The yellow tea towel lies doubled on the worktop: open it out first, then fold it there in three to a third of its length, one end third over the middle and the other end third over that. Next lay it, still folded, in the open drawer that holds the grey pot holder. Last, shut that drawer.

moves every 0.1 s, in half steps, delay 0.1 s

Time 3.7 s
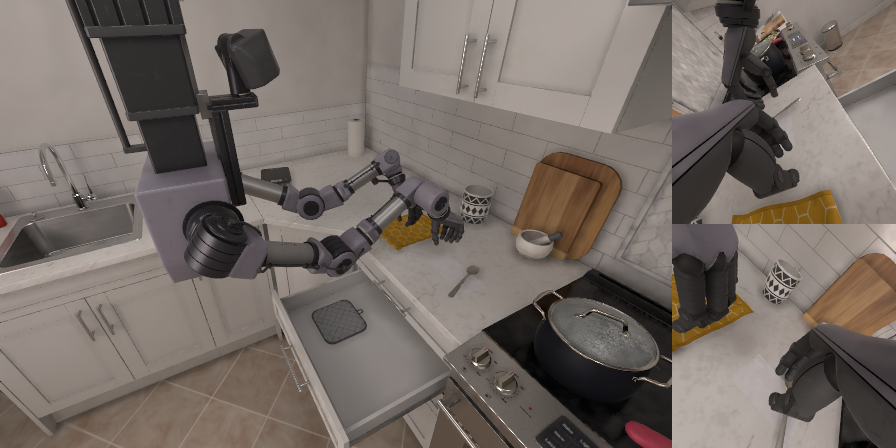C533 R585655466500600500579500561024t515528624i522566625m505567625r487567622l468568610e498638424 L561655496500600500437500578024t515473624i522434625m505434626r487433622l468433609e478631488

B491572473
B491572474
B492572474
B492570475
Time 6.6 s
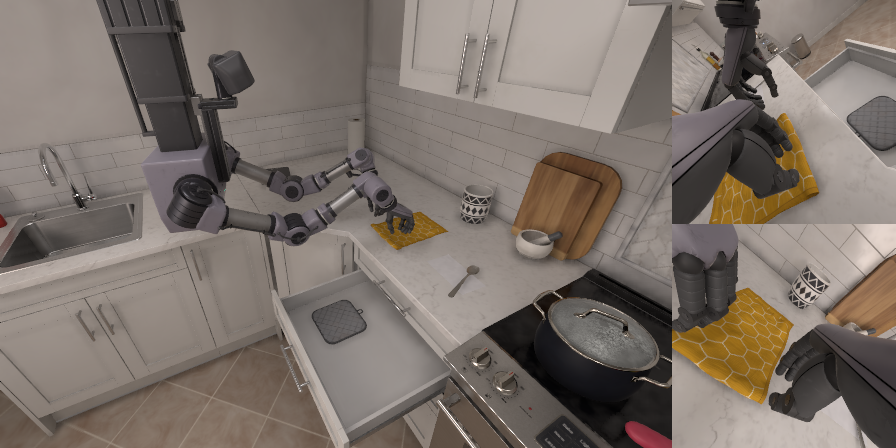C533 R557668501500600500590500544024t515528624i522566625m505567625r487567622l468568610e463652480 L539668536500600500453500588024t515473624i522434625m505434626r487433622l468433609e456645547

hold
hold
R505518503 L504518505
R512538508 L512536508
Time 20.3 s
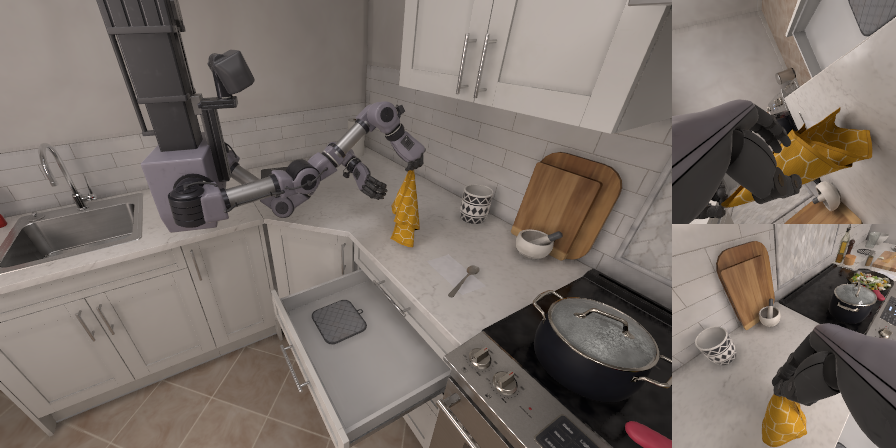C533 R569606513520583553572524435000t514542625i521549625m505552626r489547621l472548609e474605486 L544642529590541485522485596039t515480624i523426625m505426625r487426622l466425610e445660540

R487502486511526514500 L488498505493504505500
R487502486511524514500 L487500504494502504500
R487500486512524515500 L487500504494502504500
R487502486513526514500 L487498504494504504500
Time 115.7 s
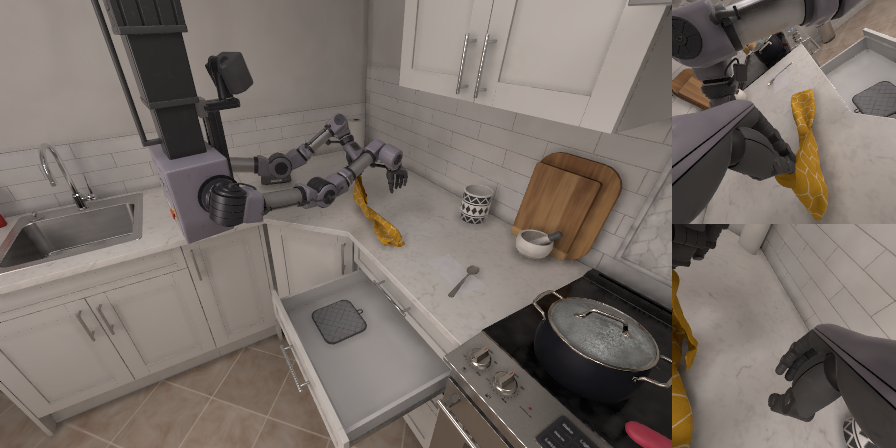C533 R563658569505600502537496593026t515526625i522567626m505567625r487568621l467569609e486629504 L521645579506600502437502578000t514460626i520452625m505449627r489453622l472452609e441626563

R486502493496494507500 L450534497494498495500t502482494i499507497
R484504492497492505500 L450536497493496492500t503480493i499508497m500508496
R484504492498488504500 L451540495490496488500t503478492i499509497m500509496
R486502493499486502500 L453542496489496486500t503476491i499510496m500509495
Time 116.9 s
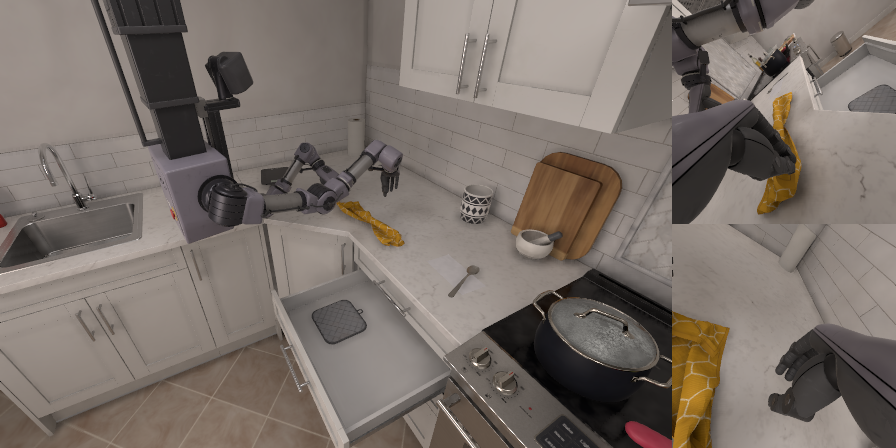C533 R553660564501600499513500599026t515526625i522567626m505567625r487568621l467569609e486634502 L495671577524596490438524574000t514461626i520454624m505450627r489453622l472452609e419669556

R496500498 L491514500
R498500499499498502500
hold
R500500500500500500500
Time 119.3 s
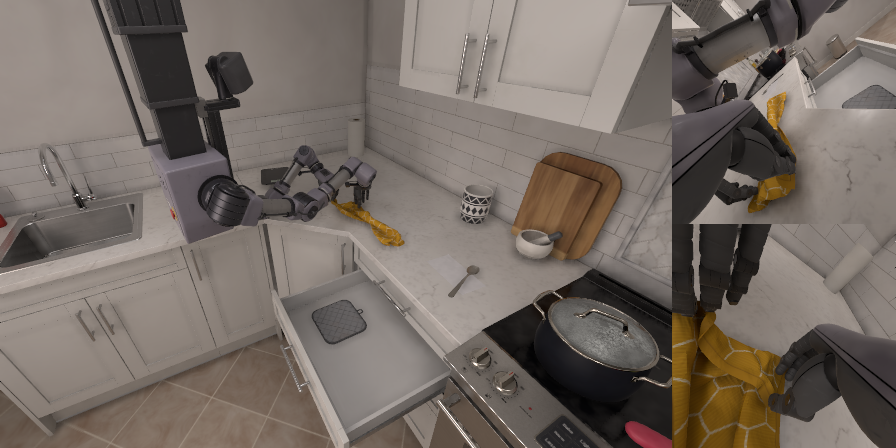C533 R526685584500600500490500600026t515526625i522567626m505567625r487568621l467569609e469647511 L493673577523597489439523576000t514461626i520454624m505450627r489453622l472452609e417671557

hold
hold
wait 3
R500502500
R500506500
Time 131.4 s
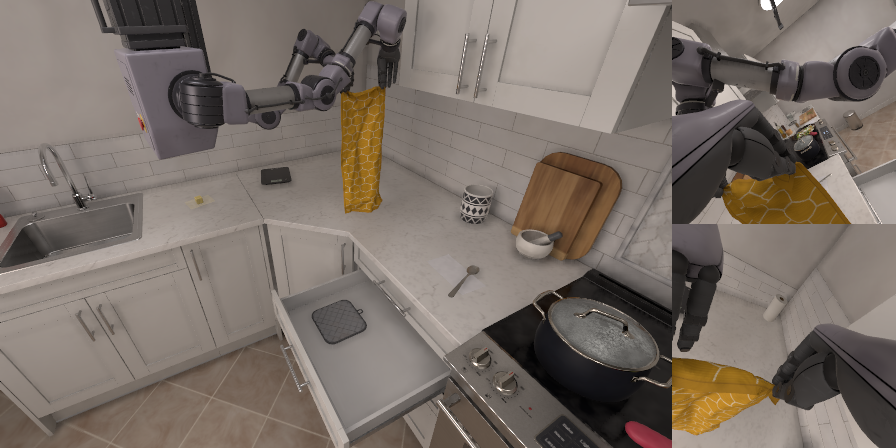C533 R545550562500600500506500600000t514539625i521550626m505552625r489547622l472548609e489545505 L508550551524585454453552572000t514461626i520454624m505450627r489453622l472452609e436574560

hold
R500498500
hold
hold
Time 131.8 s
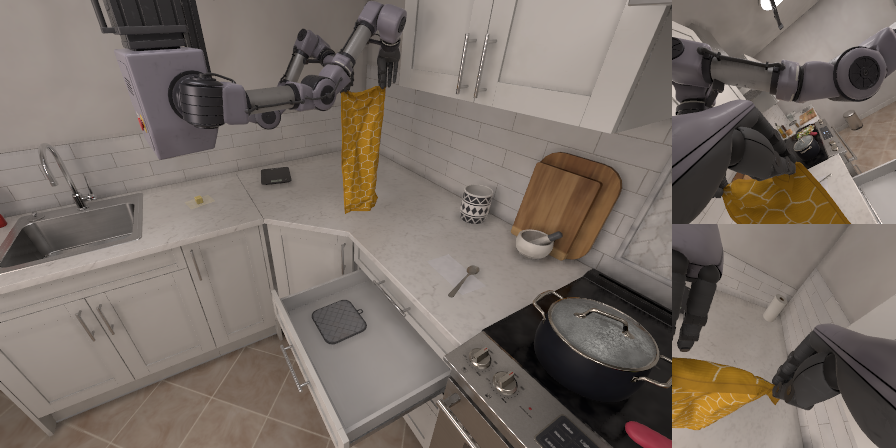C533 R545550562500600500506500600000t514539625i521550626m505552625r489547622l472548609e489545505 L508550551524585454453552572000t514461626i520454624m505450627r489453622l472452609e436574560

hold
hold
hold
hold
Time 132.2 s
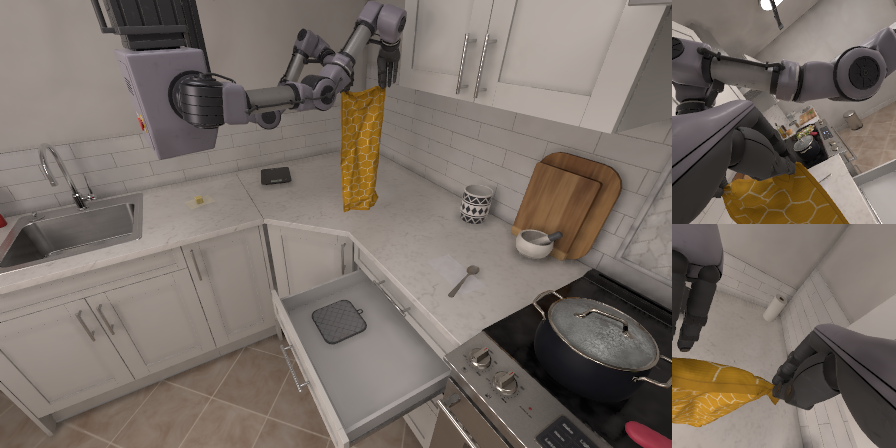C533 R545550562500600500506500600000t514539625i521550626m505552625r489547622l472548609e489545505 L508550551524585454453552572000t514461626i520454624m505450627r489453622l472452609e436574560

hold
hold
hold
hold
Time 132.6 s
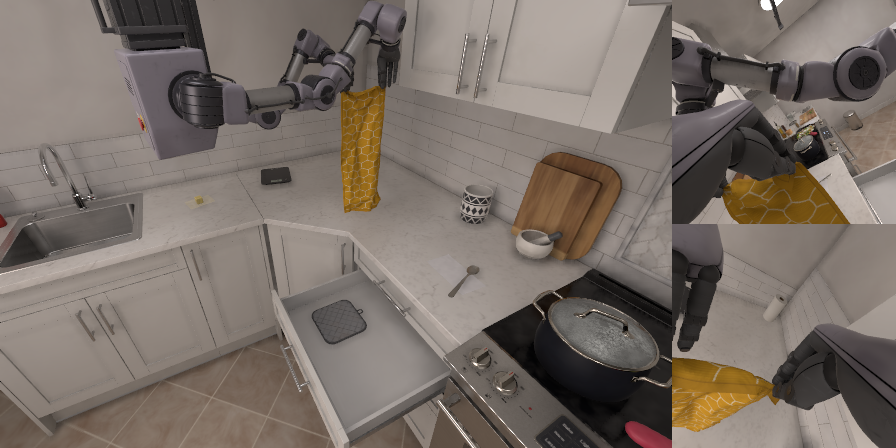C533 R545550562500600500506500600000t514539625i521550626m505552625r489547622l472548609e489545505 L508550551524585454453552572000t514461626i520454624m505450627r489453622l472452609e436574560

hold
hold
hold
hold
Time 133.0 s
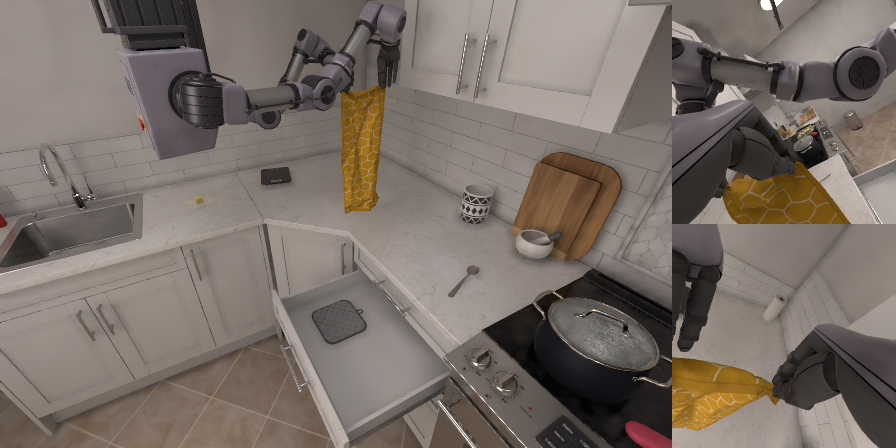C533 R545550562500600500506500600000t514539625i521550626m505552625r489547622l472548609e489545505 L508550551524585454453552572000t514461626i520454624m505450627r489453622l472452609e436574560

hold
hold
hold
hold
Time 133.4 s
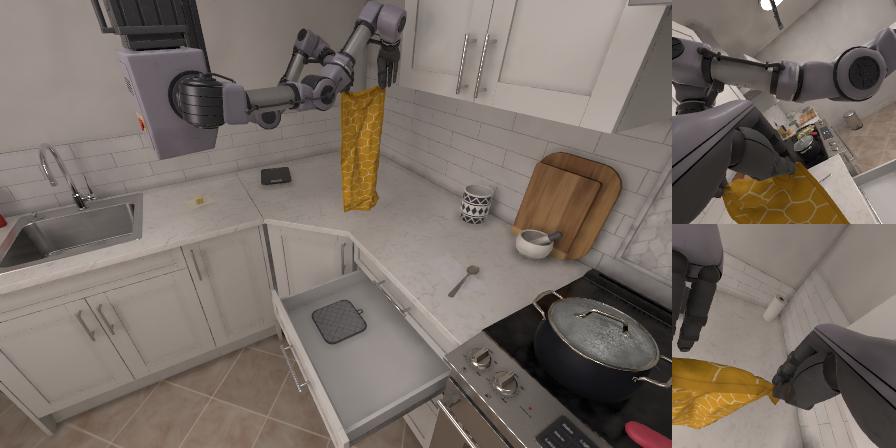C533 R545550562500600500506500600000t514539625i521550626m505552625r489547622l472548609e489545505 L508550551524585454453552572000t514461626i520454624m505450627r489453622l472452609e436574560

hold
hold
hold
hold
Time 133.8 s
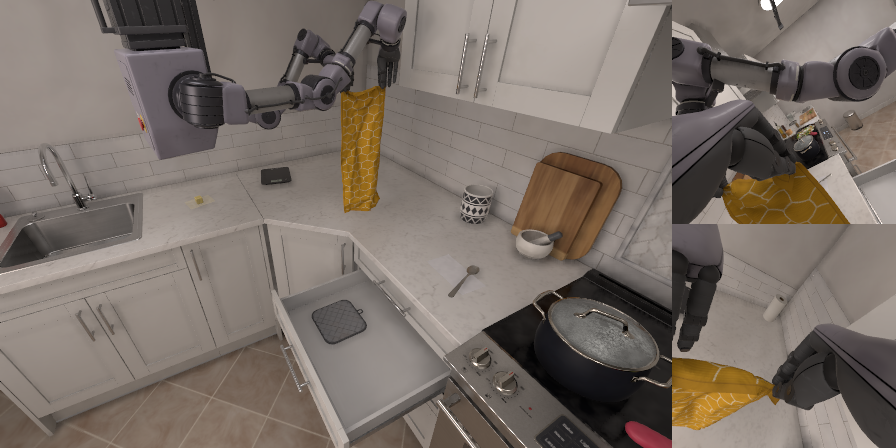C533 R545550562500600500506500600000t514539625i521550626m505552625r489547622l472548609e489545505 L508550551524585454453552572000t514461626i520454624m505450627r489453622l472452609e436574560

hold
hold
hold
hold
hold
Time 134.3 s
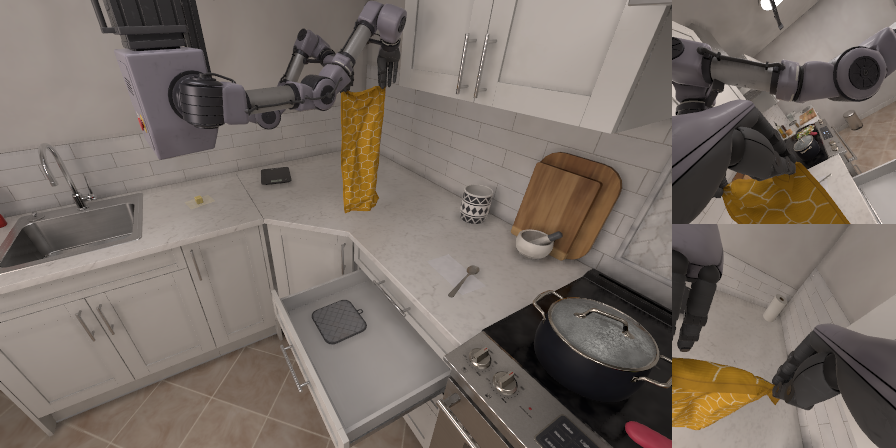C533 R545550562500600500506500600000t514539625i521550626m505552625r489547622l472548609e489545505 L508550551524585454453552572000t514461626i520454624m505450627r489453622l472452609e436574560

hold
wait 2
B500499500
B498493502
B496484504
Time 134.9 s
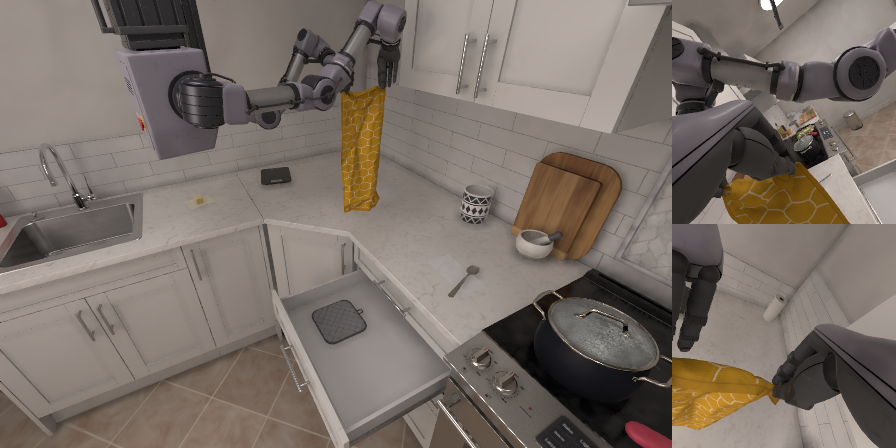C533 R545550562500600500506500600000t514539625i521550626m505552625r489547622l472548609e489545505 L508550551524585454453552572000t514461626i520454624m505450627r489453622l472452609e436574560

B494473507
B492463509
B490454511
B489447513
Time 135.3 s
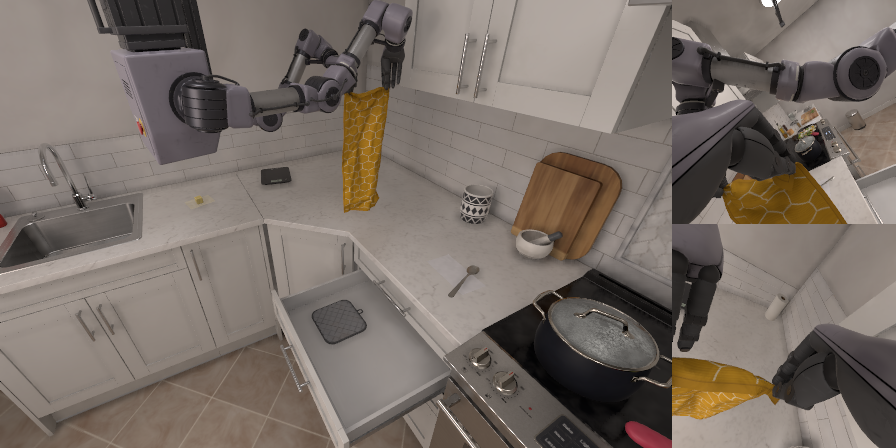C533 R549550552500600500504500600000t514539625i521550626m505552625r489547622l472548609e494545493 L512550540525585454451552570000t514461626i520454624m505450627r489453622l472452609e440574547

B488440515
B486435516
B485432516
B486431517
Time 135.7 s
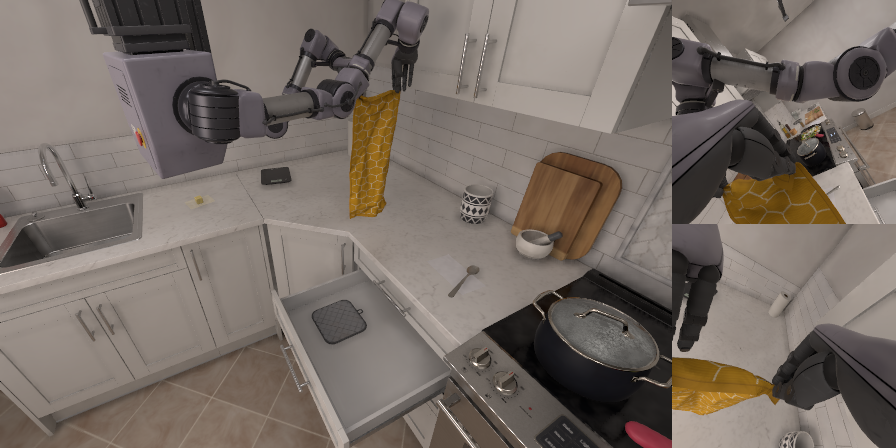C533 R555550537500600499500501600000t514539625i521550626m505552625r489547622l472548609e502545479 L519550523527585455449552569000t514461626i520454624m505450627r489453622l472452609e446574531

B486430517
B486433516
B487437515
B488444514
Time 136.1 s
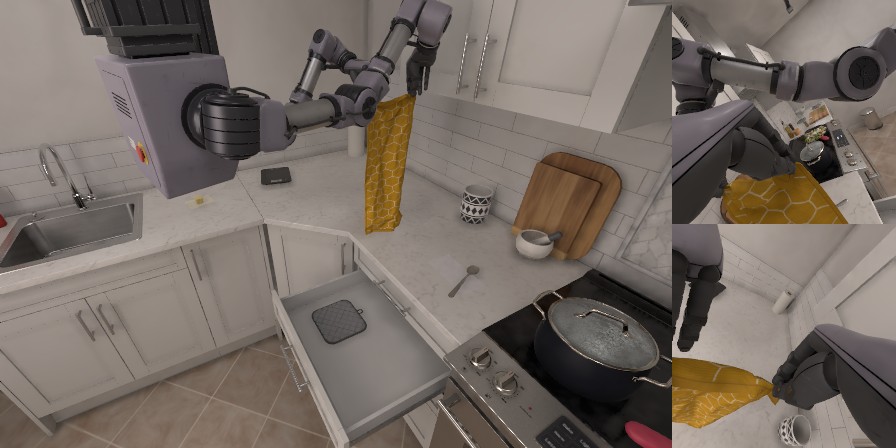C533 R565550519500600499495501600000t514539625i521550626m505552625r489547622l472548609e514545458 L529550503529585457446552566000t514461626i520454624m505450627r489453622l472452609e456574507

B489450513
B491458511
B493466508
B495477505
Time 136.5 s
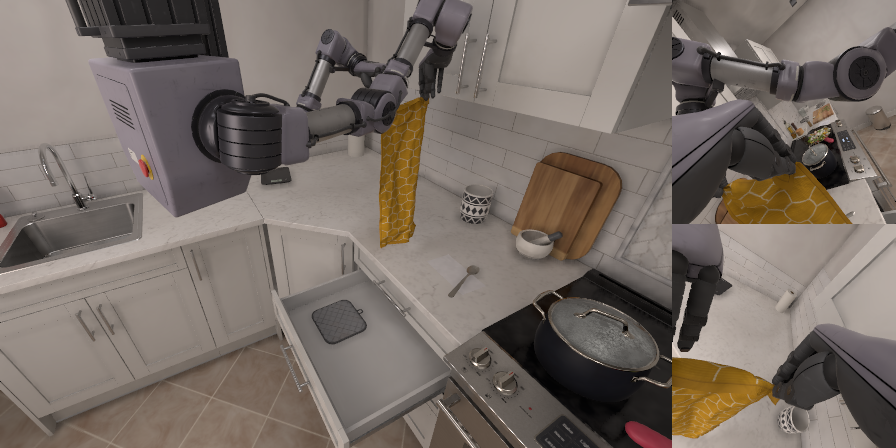C533 R571550506500600500491500600000t514539625i521550626m505552625r489547622l472548609e523545442 L536550489530585458443552564000t514461626i520454624m505450627r489453622l472452609e464574489

B497488503
hold
hold
hold
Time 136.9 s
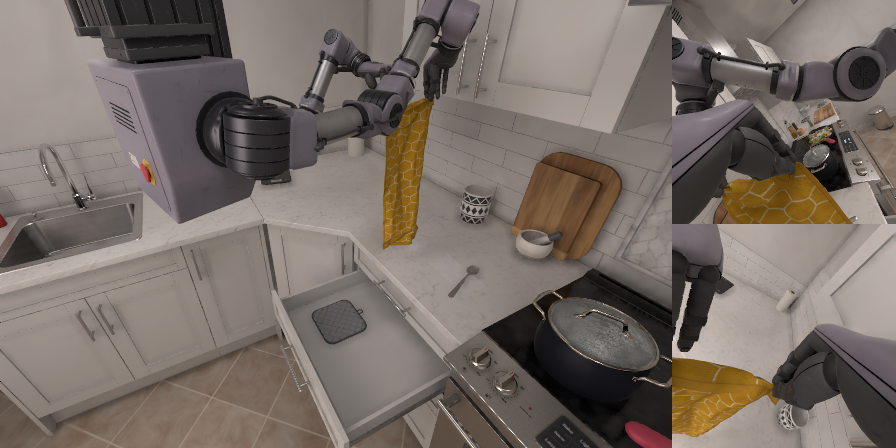C533 R573550503500600500491500600000t514539625i521550626m505552625r489547622l472548609e527545438 L538550486531585458443552564000t514461626i520454624m505450627r489453622l472452609e466574484

hold
hold
hold
hold
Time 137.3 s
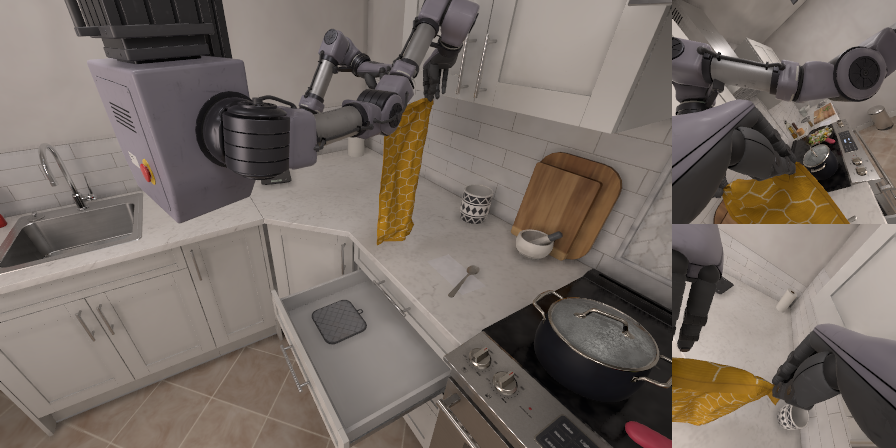C533 R573550503500600500491500600000t514539625i521550626m505552625r489547622l472548609e526545438 L538550486531585458443552564000t514461626i520454624m505450627r489453622l472452609e466574484

hold
hold
hold
hold
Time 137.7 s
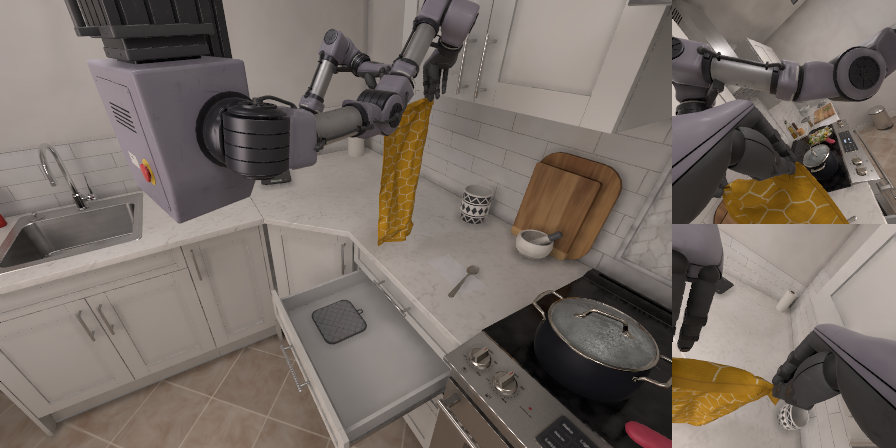C533 R573550503500600500491500600000t514539625i521550626m505552625r489547622l472548609e526545438 L538550486531585458443552564000t514461626i520454624m505450627r489453622l472452609e466574484

hold
hold
hold
hold
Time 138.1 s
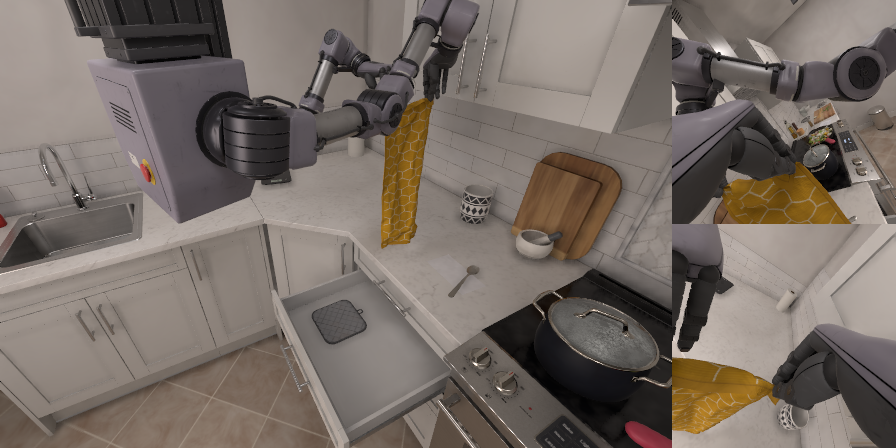C533 R573550503500600500491500600000t514539625i521550626m505552625r489547622l472548609e526545438 L538550486531585458443552564000t514461626i520454624m505450627r489453622l472452609e466574484

hold
hold
hold
hold
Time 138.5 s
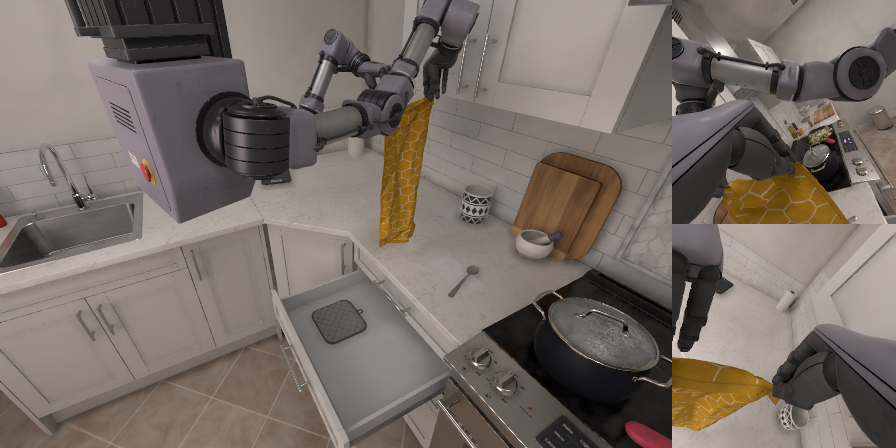C533 R573550503500600500491500600000t514539625i521550626m505552625r489547622l472548609e526545438 L538550486531585458443552564000t514461626i520454624m505450627r489453622l472452609e466574484

hold
hold
hold
hold
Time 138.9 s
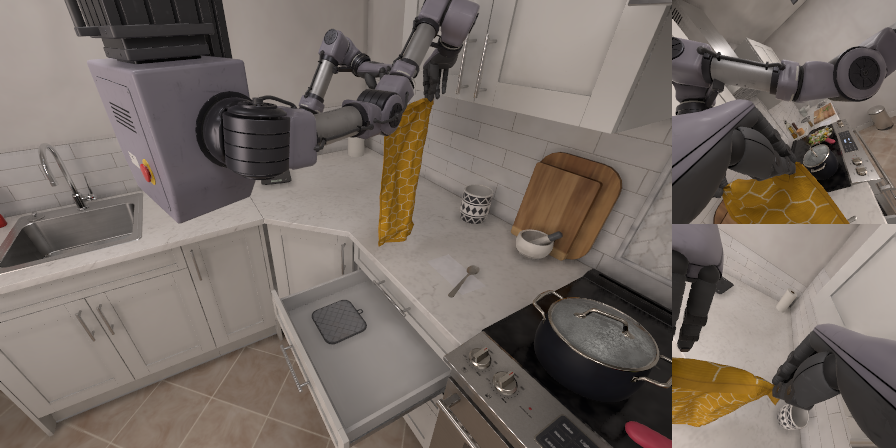C533 R573550503500600500491500600000t514539625i521550626m505552625r489547622l472548609e526545438 L538550486531585458443552564000t514461626i520454624m505450627r489453622l472452609e466574484

hold
hold
hold
hold
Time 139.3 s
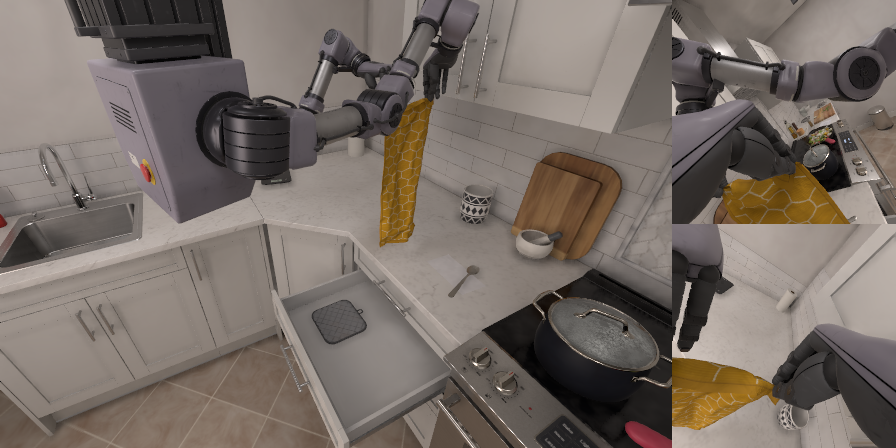C533 R573550503500600500491500600000t514539625i521550626m505552625r489547622l472548609e526545438 L538550486531585458443552564000t514461626i520454624m505450627r489453622l472452609e466574484

hold
hold
hold
hold
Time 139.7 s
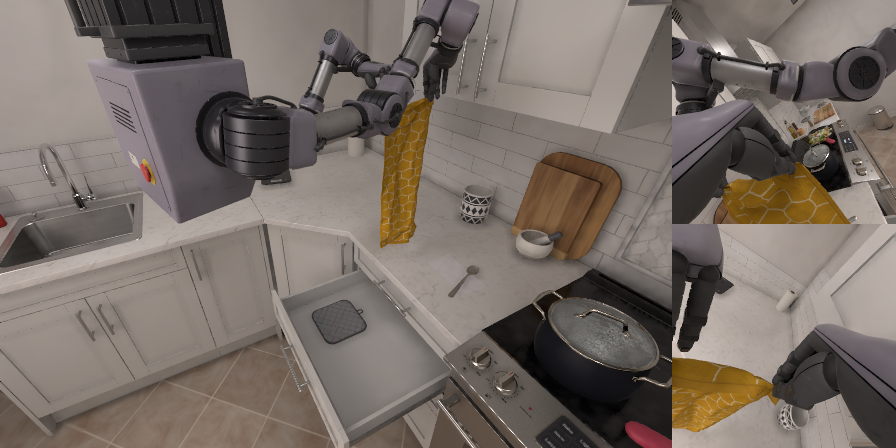C533 R573550503500600500491500600000t514539625i521550626m505552625r489547622l472548609e526545438 L538550486531585458443552564000t514461626i520454624m505450627r489453622l472452609e466574484

hold
hold
hold
hold
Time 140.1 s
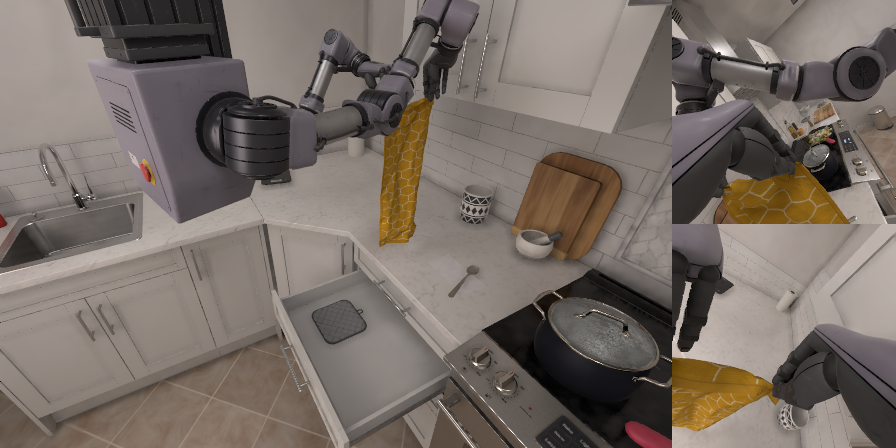C533 R573550503500600500491500600000t514539625i521550626m505552625r489547622l472548609e526545438 L538550486531585458443552564000t514461626i520454624m505450627r489453622l472452609e466574484

hold
hold
hold
hold
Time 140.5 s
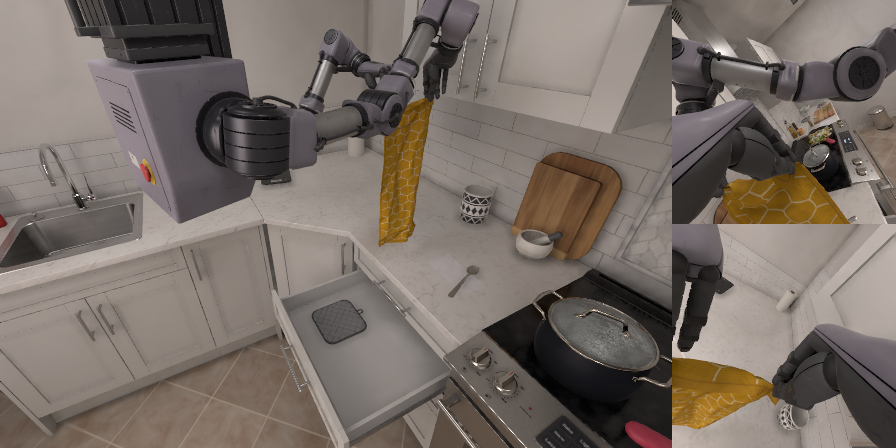C533 R573550503500600500491500600000t514539625i521550626m505552625r489547622l472548609e526545438 L538550486531585458443552564000t514461626i520454624m505450627r489453622l472452609e466574484

hold
hold
hold
R503514508 L503514508504502500500
R506530519 L507530517509502500500
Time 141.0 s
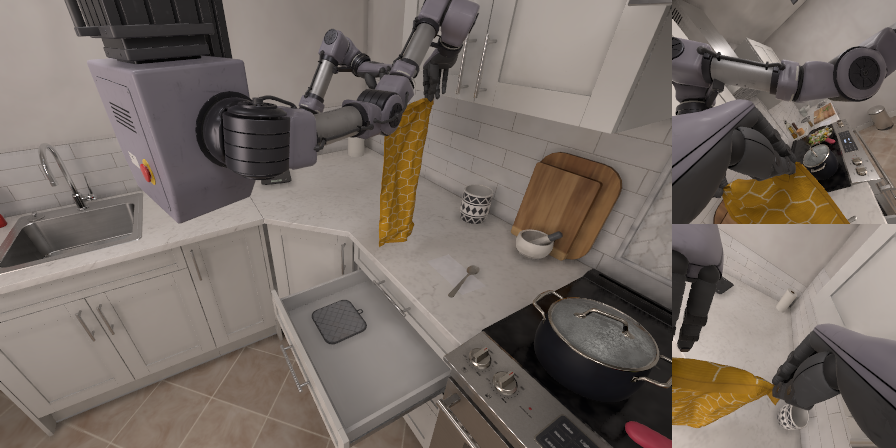C533 R573550503500600500491500600000t514539625i521550626m505552625r489547622l472548609e526545438 L538550486531586458443552564000t514461626i520454624m505450627r489453622l472452609e466574484

R504544531500502500500 L505542530513498502500
R500546540502504496500 L499546538516494504500
R489548548501504494500 L490546546518486505500
R482546554501506494500 L484546550517478506500
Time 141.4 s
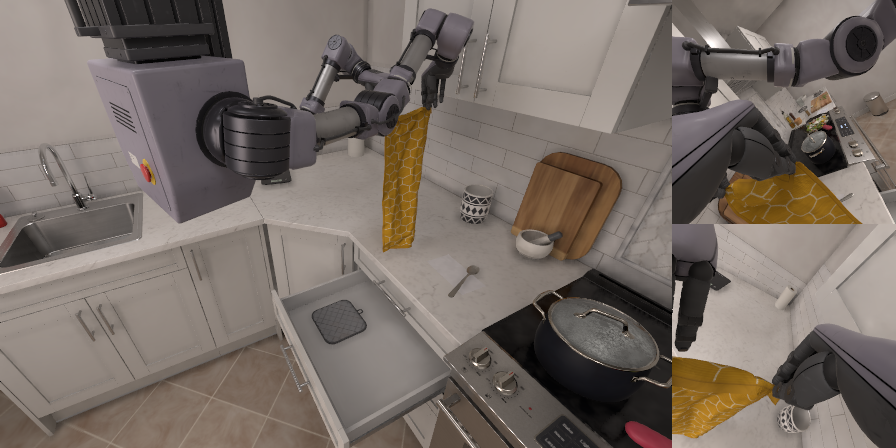C533 R574559510501600500492500600000t514539625i521550626m505552625r489547622l472548609e525546439 L539559493530590467441544567000t514461626i520454624m505450627r489453622l472452609e465575485

R478546556502506492500 L478546552515476505500
R477548554504506493500 L476548551518480505500t502483495
R476552551506504496500 L477550549520492501500t502484495
R478554547512502499500 L479552545521502497500
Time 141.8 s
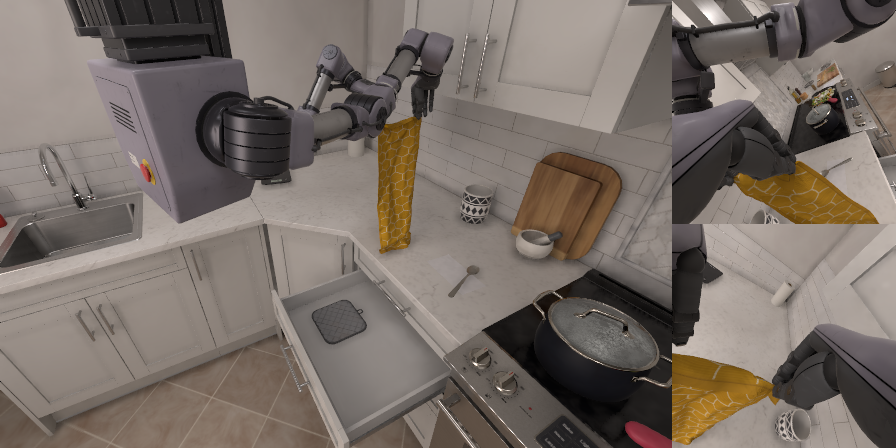C533 R569569522506600501496499600000t514539625i521550626m505552625r489547622l472548609e519548443 L534569505531594483430534562000t514461626i520453624m505450627r489453622l472452609e462581485

R479556545513500500500 L479556545521506497500
R478558543513500500500 L479556541521506497500
R482546536511500501500 L483546534517506497500
R488532523507500499500 L486532522513504497500
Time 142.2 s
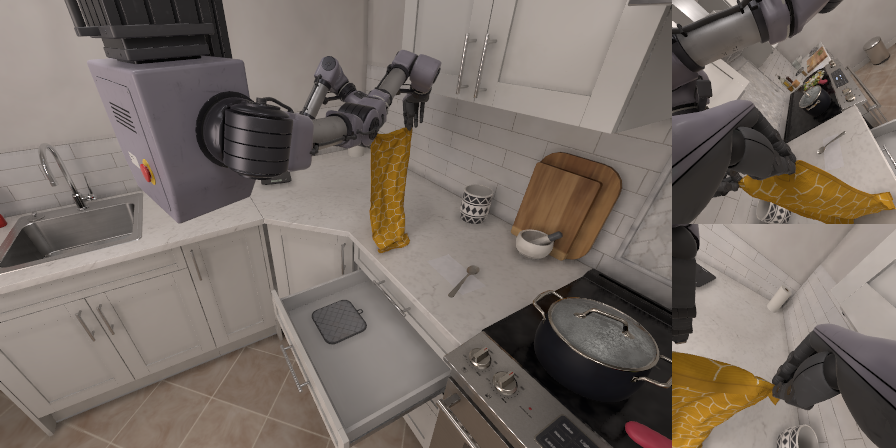C533 R565580531505599510497491599000t514539625i521550626m505552625r489547622l472548609e515554445 L530580514533594496433526569000t514461626i520453624m505450627r489453622l472452609e458586487

R496516512 L494516512
R497506505503500499500
hold
hold
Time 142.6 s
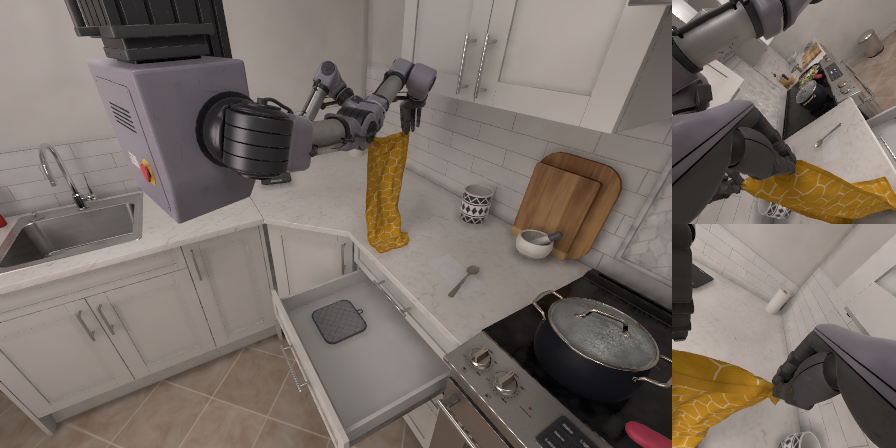C533 R564583534506599512497488599000t514539625i521550626m505552625r489547622l472548609e513556445 L529583517533594499434524571000t514461626i520453624m505450627r489453622l472452609e456588487

hold
hold
hold
hold
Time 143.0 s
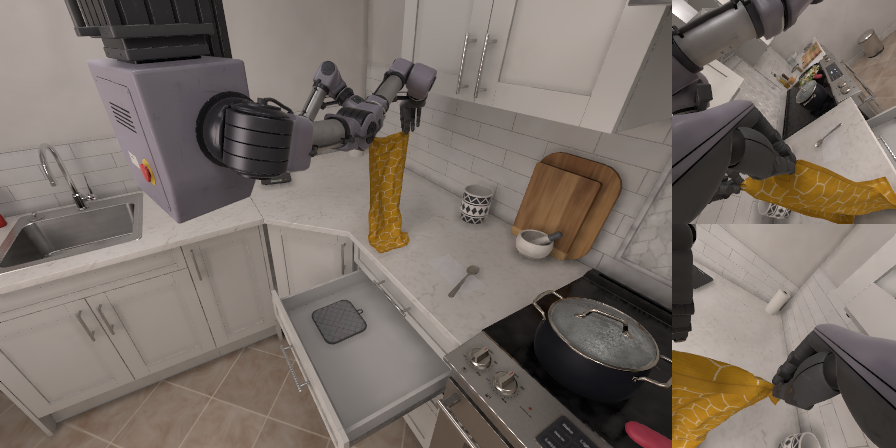C533 R564583534506599512496488599000t514539625i521550626m505552625r489547622l472548609e513556445 L529583516533594499434524571000t514461626i520453624m505450627r489453622l472452609e456588487

hold
hold
hold
hold
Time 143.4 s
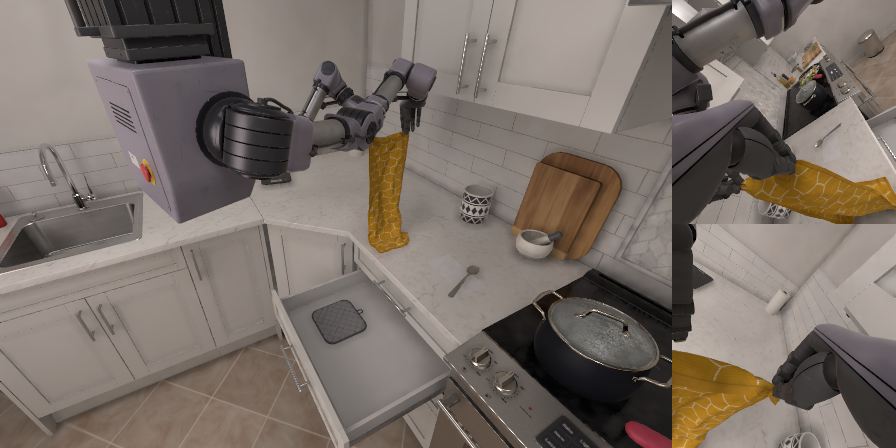C533 R564583534506599512496488599000t514539625i521550626m505552625r489547622l472548609e513556445 L529583516533594499434524571000t514461626i520453624m505450627r489453622l472452609e456588487

hold
hold
hold
hold
B500502500
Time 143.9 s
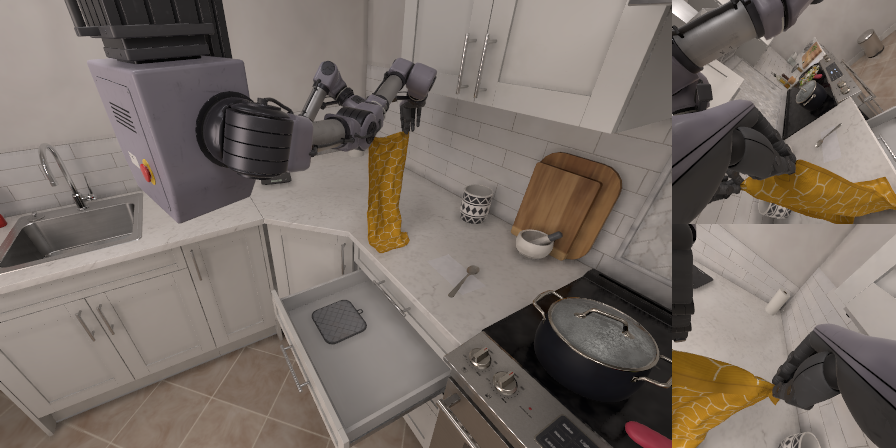C533 R564583534506599512496488599000t514539625i521550626m505552625r489547622l472548609e513556445 L529583516533594499434524571000t514461626i520453624m505450627r489453622l472452609e456588487

B503511500
B508525500
B513540500
B515549500
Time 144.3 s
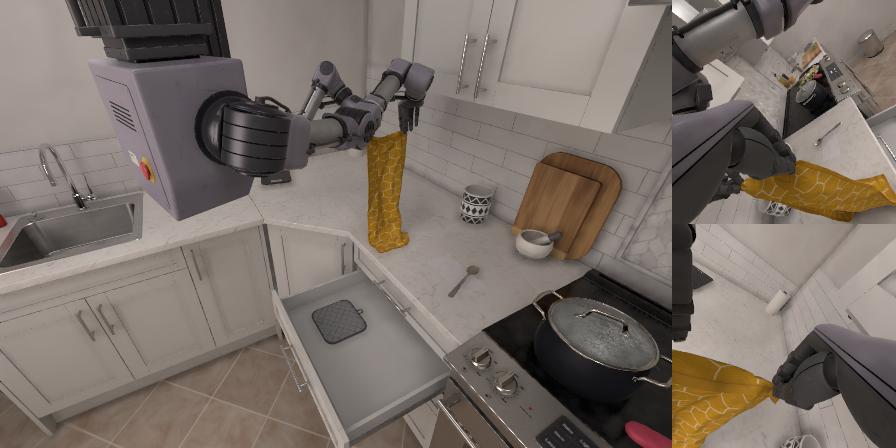C533 R562583537506599512497488599000t514539625i521550626m505552625r489547622l472548609e511556449 L527583520533594499434524571000t514461626i520453624m505450627r489453622l472452609e454588491

R499500502 L499500502 B515550500
B513544499
B510531499
B505514500
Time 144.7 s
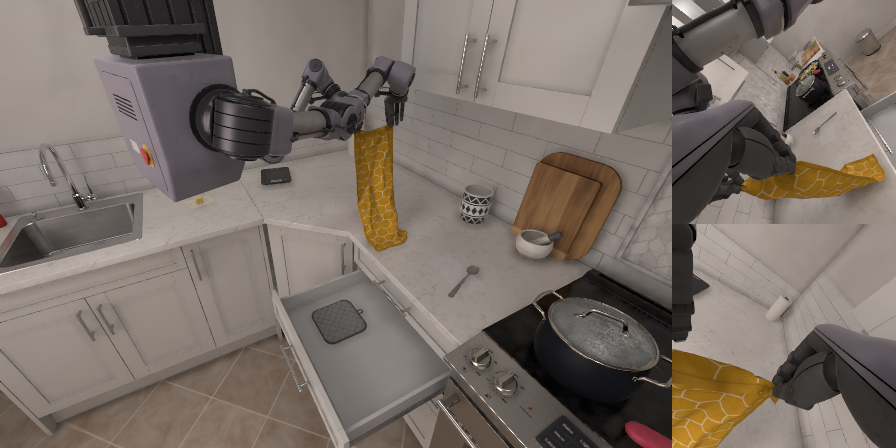C533 R551583558506599512497488599000t514539625i521550626m505552625r489547622l472548609e500556471 L516583541533594499434524571000t514461626i520453624m505450627r489453622l472452609e443588513

hold
hold
hold
hold
